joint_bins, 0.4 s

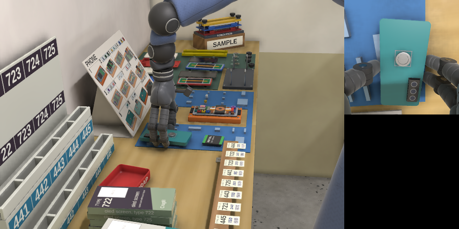R joints 113 24 -120 102 -67 16 49, 769 -90 25, -1 0 -100, -44 90 0, 68, tips 0 -45 176, 15 46 178, -15 46 178. Torso joints 549. Camera -144 774 657, 65 -64 -41, -71 -70 -4

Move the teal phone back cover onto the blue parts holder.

128 128 128 128 128 128 128 144 128 120 129 128 133 128 128 133 128 128
